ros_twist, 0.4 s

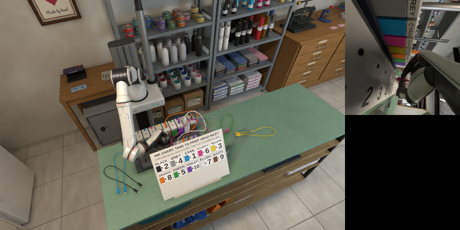R 566 102 940, 26 81 -53, -91 39 14, 0, tips 25 52 154, 26 80 157, 9 64 89, -15 61 79, -31 59 72. Base. Camera 1258 -79 1960, -66 19 -73, 35 93 -7

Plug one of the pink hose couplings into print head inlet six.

twist: {linear: {x: -0.001, y: 0.000, z: 0.041}, angular: {x: 0.00, y: 0.00, z: 0.00}}
gripper: {position: 0.000}
thumb: {thumb_x: -0.005, thumb_y: -0.030, thumb_z: 0.019}
index: {index_x: -0.007, index_y: 0.026, index_z: 0.019}
middle: {middle_x: 0.000, middle_y: 0.000, middle_z: -0.004}
ring: {ring_x: 0.001, ring_y: 0.002, ring_z: -0.003}
little: {little_x: 0.000, little_y: 0.000, little_z: 0.000}
cmd_vel: {linear: {x: 0.000, y: 0.000}, angular: {z: 0.000}}
